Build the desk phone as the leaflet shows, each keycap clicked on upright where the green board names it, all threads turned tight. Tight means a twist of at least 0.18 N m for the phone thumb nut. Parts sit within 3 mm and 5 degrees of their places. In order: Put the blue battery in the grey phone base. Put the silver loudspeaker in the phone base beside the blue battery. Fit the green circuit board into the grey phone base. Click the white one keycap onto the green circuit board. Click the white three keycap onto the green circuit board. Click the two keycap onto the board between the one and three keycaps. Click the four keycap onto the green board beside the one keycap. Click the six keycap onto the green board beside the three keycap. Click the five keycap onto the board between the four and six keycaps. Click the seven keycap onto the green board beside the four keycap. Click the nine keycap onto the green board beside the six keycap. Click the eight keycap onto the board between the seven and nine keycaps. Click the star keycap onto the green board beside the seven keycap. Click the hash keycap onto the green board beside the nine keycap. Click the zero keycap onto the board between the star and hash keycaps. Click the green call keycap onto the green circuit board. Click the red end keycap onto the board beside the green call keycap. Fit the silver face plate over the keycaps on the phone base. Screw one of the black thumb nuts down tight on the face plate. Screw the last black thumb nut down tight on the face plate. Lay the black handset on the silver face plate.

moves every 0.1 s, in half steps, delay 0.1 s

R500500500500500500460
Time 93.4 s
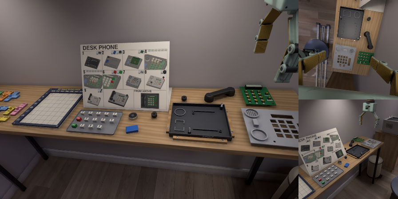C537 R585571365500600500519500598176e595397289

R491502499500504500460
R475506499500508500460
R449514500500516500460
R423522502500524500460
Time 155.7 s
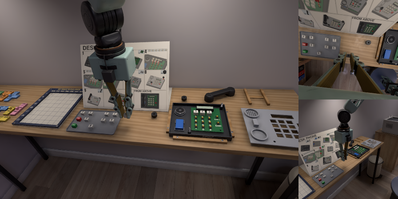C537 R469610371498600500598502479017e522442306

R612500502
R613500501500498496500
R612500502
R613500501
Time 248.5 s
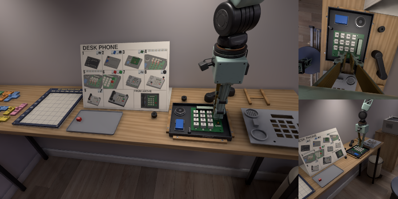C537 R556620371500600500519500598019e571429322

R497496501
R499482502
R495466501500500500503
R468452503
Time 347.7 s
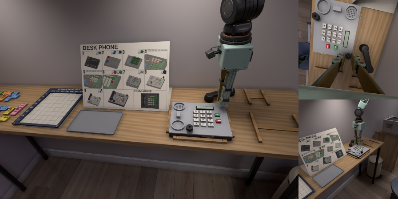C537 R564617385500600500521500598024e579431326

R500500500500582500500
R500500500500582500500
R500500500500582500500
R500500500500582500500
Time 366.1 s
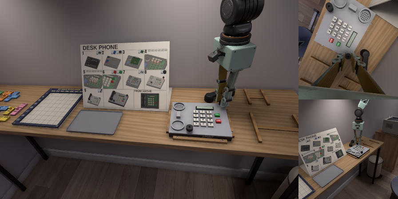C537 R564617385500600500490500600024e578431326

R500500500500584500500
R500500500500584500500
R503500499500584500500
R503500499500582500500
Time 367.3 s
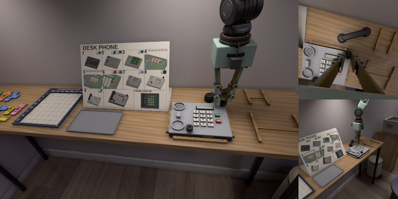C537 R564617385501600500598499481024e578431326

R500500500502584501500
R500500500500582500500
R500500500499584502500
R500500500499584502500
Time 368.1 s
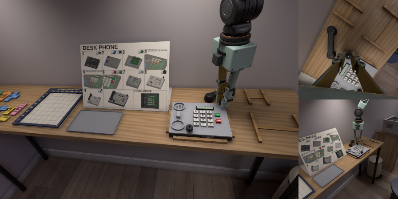C537 R564617385500600500515500401024e578431326

R500500500500588500500
R500500500502588501500
R500500500502586501500
R500500500500576500500
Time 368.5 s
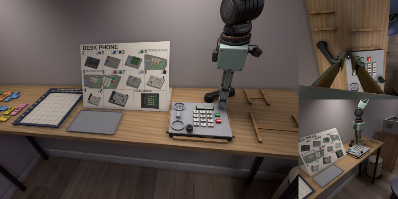C537 R564617385500600500454500411024e578431326

R499500502498546499500
R499500502498518499500
hold
R500500500
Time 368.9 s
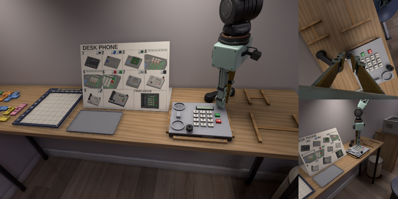C537 R564617385501600499431500428024e578431326

R500500500502500501510
hold
hold
hold
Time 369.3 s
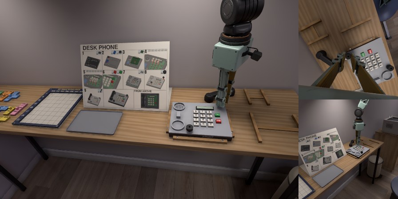C537 R564617385500600500431500428027e578431326

hold
hold
R500496500
R501482503500498500500
R501470505500492500509
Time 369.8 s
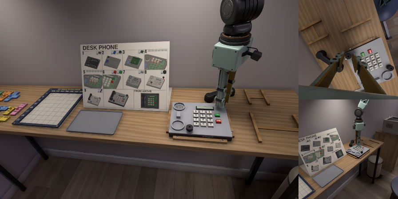C537 R564617385500600500431500428035e578431326

R503464515500480500500
R507468525501468498500
R508478530501462498500
R508490530501460498500
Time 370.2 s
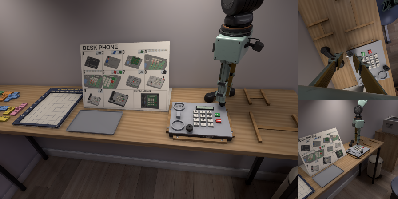C537 R565610388500600500441501419043e580428323

R508498530501460498500
R508500530503462499500
R507498527503462499500
R506500529502462501500
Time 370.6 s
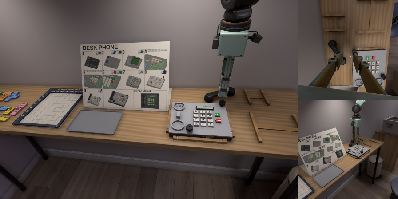C537 R567609394501600501467501406043e581429325

R506500529502462501500
R508502530503462499500
R508502530504462500500
R508506530503462499500
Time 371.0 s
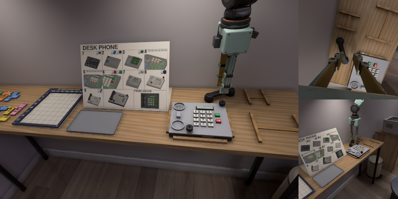C537 R568609400500600502495502400043e583431327

R509514528503462499500
R507520527502464501500
R505524519502476501500
R501524510502488501500
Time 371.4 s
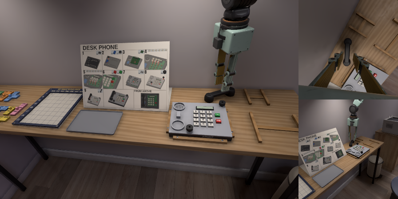C537 R570611406499600503523503403043e584435331

R499514502
R502504501
R500500500503500499500
hold
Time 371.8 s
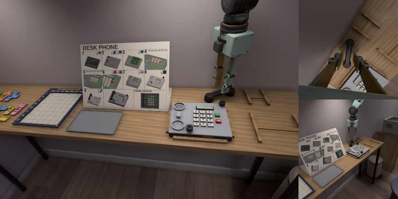C537 R570614408499600503528503404043e584438333

hold
hold
R500508500
R500518500
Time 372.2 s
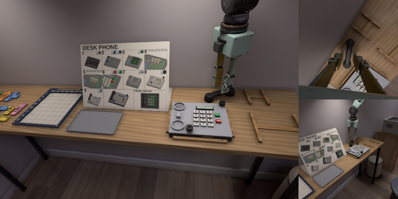C537 R570615408499600504528504404044e584437333

R500528500
R500528500
R500524500
R500514500
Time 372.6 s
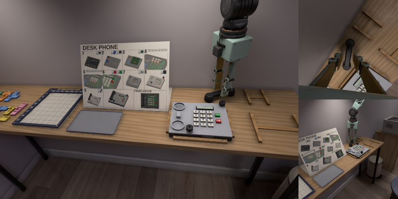C537 R570619408499600504528504404043e584440335

R500506500
hold
R500500500500500500471
hold
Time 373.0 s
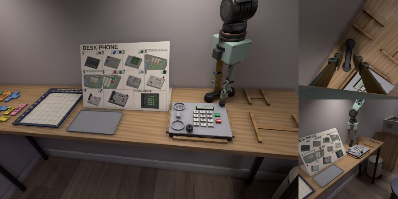C537 R570621408499600504528504404043e583442336

hold
hold
hold
hold
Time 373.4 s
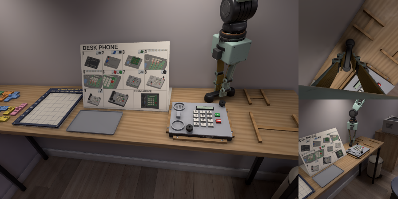C537 R570621408499600504528504404025e583442336

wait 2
R500486500
R500468500
R497436498500498500500
R490418494500494500500
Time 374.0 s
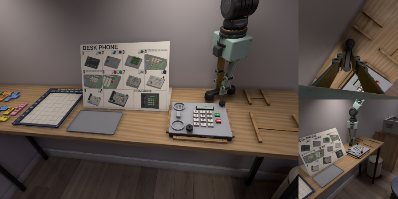C537 R570617408499600504528504404025e584440334

R472430481498482499500
R454456468498472499500
R440484463498466499500
R440494460497464501500
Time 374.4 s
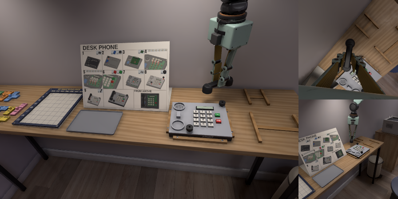C537 R563604403499600504542504409025e582430326

R439500462497462501500
R439500462497462501500
R439500462497464501500
R439500462497464501500
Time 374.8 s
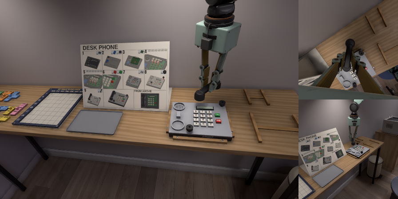C537 R550604395499600503566503425025e574428322

R440500460499464502500
R440498460499464502500
R441500461499464502500
R441500461497464501500
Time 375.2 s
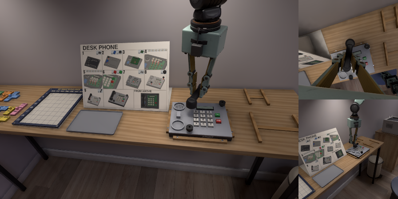C537 R537604387498600503583503444025e566426318

R440500460497464501500
R439500462497464501500
R440510463499464502500
R447520467499468502500
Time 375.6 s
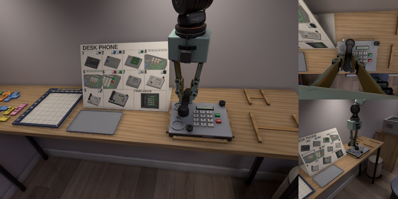C537 R525605379498600501595502469025e557426314

R465530477499478502500
R483530490499490502500
R497520498
hold
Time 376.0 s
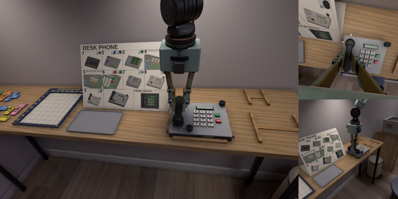C537 R518611375498600501598502482025e551429314

hold
hold
hold
hold
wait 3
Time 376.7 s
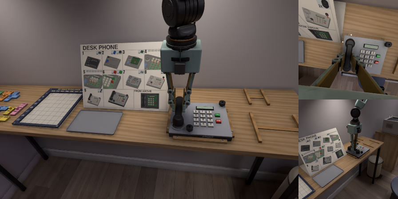C537 R518611375497600501598503482025e551429314

R498504499
R498508499
R498508499
R500506500
R500506500
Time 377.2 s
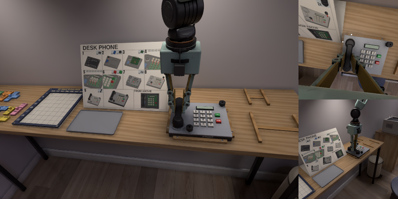C537 R518612374498600501598503482025e551430315

R500510500
R500510500
R500510500
hold
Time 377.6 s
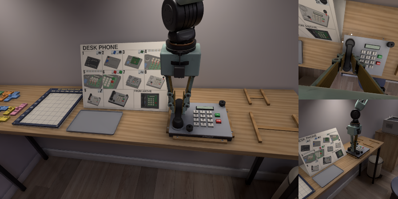C537 R518614375497600501598503482025e550431316

hold
R500504500500500500513
hold
hold
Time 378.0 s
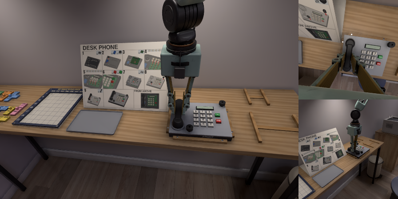C537 R518614375497600501598503482025e550431316

hold
hold
hold
R500492500
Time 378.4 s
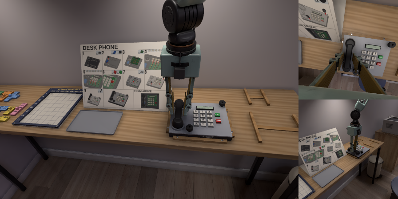C537 R518615375497600501598503482038e550432316

R500478500499500497500
R501460498
R500446500499500495500
R500428500499500495522
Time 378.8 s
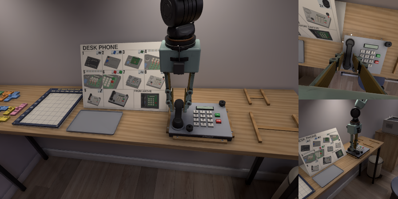C537 R518609374498600501598502482038e551429314

R499410502499500497500
R500402500
R502402501
R500420500
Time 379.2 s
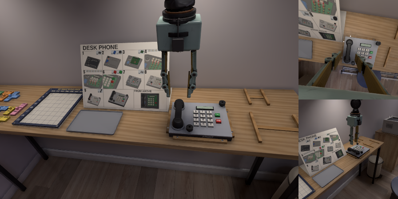C537 R518590374500600501598501482060e554419305

R500444500
R500470500
R499490502
hold
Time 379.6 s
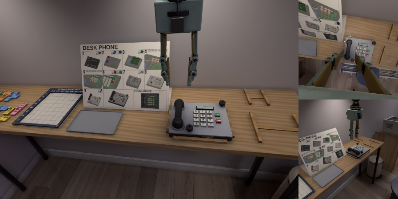C537 R518580374500600501598500482060e558413299

hold
hold
hold
hold
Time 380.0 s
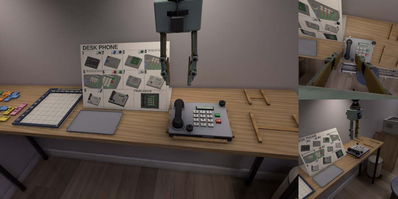C537 R518580375500600500598500482060e558413299

hold
hold
hold
hold
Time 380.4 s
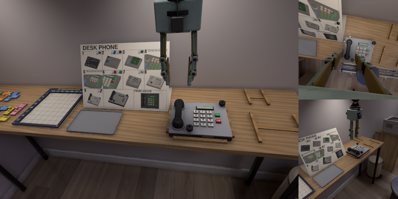C537 R518580375500600500598500482060e558413299

hold
hold
hold
hold
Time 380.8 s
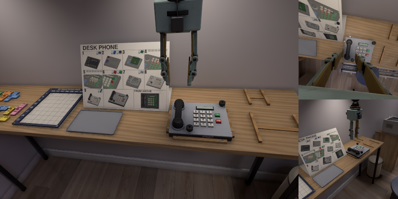C537 R518580375500600500598500482060e558413299

done
